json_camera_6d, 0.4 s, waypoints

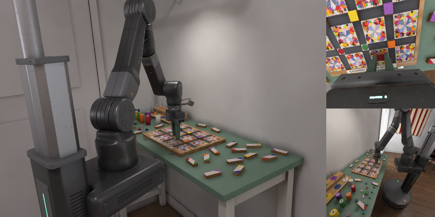R 64 126 1240, 7 97 23, 46 18 -87, 21. Base. Camera 478, -6 -97 -24
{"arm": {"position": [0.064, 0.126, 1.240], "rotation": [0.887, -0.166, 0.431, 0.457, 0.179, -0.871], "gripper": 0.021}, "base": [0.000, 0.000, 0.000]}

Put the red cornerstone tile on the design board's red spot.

{"arm": {"position": [0.025, 0.107, 1.346], "rotation": [0.855, -0.175, 0.488, 0.515, 0.175, -0.839], "gripper": 0.000}, "base": [0.000, 0.000, 0.000]}
